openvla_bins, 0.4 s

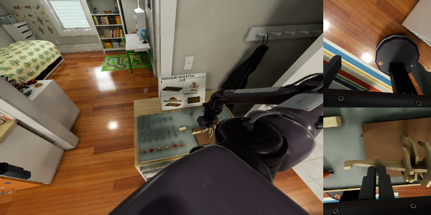R 281 142 732, 0 67 75, 98 -13 12, 4. L -448 228 291, 0 67 74, 77 -48 43, 110. Base. Head -40 48. Camera 1589, 0 -67 -75

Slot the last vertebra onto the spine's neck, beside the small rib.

128 132 132 128 128 128 1 128 128 128 128 128 128 255 128 128 128 128 128
